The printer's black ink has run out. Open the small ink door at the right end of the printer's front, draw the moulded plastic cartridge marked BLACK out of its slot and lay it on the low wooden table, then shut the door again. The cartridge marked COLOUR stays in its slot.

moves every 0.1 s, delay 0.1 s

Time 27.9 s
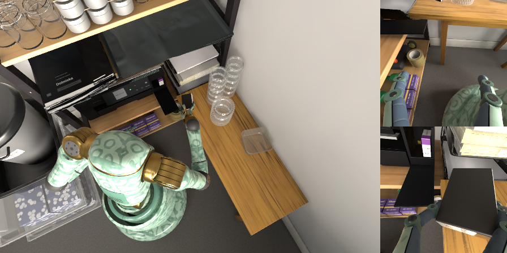C569 R491759378470552580591491540052t500496596i500559589e510748281 L433762340573558537545500411083t500550596i500451597e358732278

R518508501494504516500
R517508501494504515500
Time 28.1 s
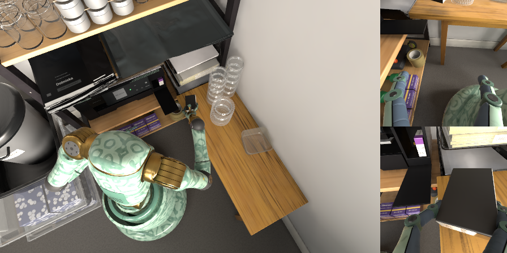C569 R494761378466552579593504537052t500496596i500559589e512747281 L433762340573558537545500411083t500550596i500451597e358732278

R512509501496503510500
R507512500498501506500
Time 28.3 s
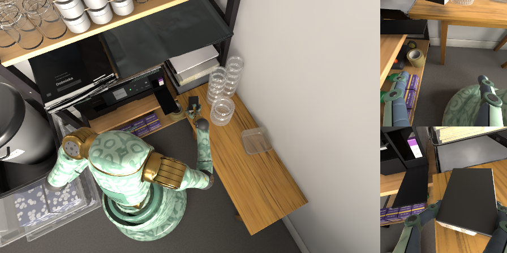C569 R498764378464551578593513535052t500496596i500559589e513746282 L433762340573558537545500411083t500550596i500451597e358732278

R503513500499500503500
R500511499
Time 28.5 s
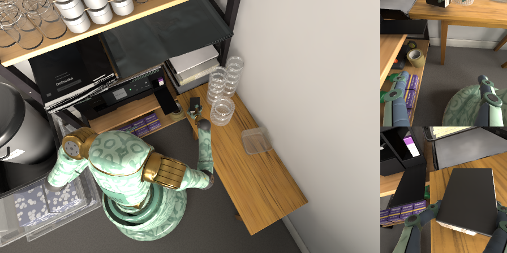C569 R498767378462551577592516534052t500496596i500559589e513746282 L433762340573558537545500411083t500550596i500451597e358732278

R499506499
hold
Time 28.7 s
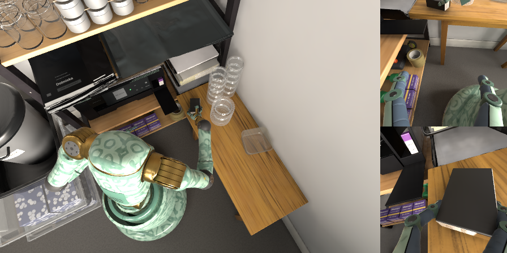C569 R498768378462551577592516534052t500496596i500559589e512746282 L433762340573558537545500411083t500550596i500451597e358732278

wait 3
Rt500518487i500495503
Rt500496499i500504498
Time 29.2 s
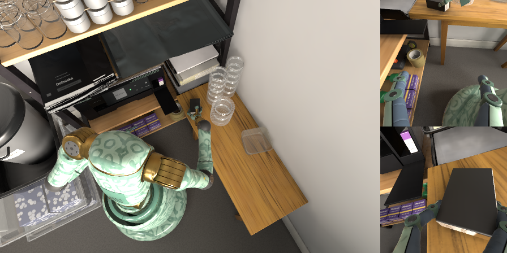C569 R498768378462551577592516535052t500496596i500559589e512746282 L433762340573558537545500411083t500550596i500451597e358732278

Rt500474500i500510495
Rt500475499i500512492
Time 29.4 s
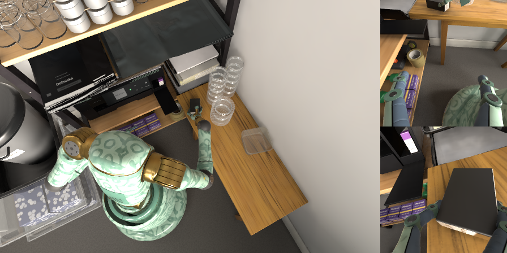C569 R498768378462551577592516535063t500489596i500563588e512746282 L433762340573558537545500411083t500550596i500451597e358732278

Rt500474497
Rt500488498i500503497
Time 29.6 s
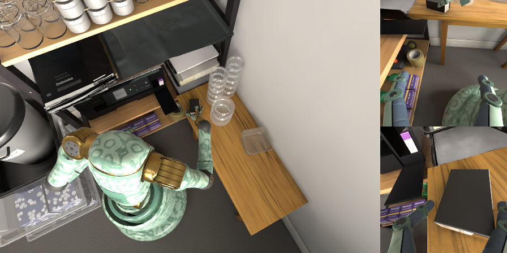C569 R498768378462551577592516535083t500474596i500570583e512746282 L433762340573558537545500411083t500550596i500451597e358732278

Rt500499501i500499501
Rt500505502i500497503
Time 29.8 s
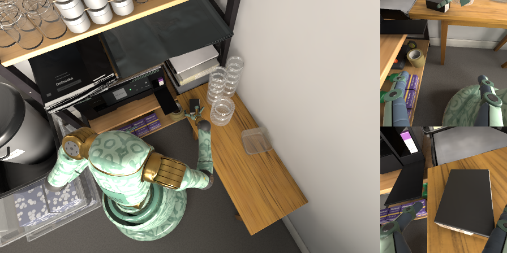C569 R498768378462551577592516535083t500466594i500571582e512746282 L433762340573558537545500411083t500550596i500451597e358732278

Ri500497503
Rt500506500
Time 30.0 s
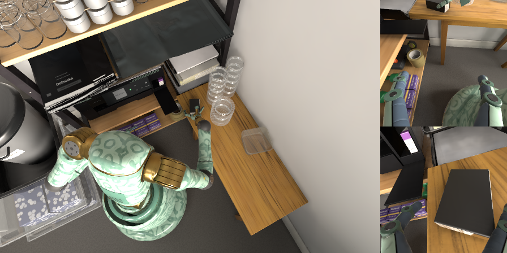C569 R498768378462551577592516535083t500470596i500570583e512746282 L433762340573558537545500411083t500550596i500451597e358732278

Rt500506499
hold
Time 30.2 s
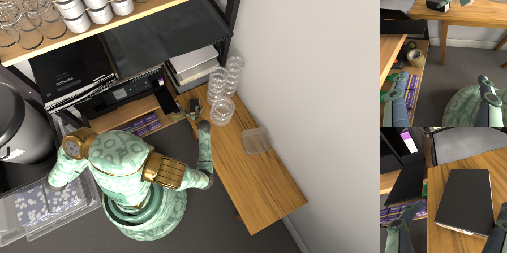C569 R498768378462551577592516535083t500473596i500568585e512746282 L433762340573558537545500411083t500550596i500451597e358732278

Rt500503499
hold
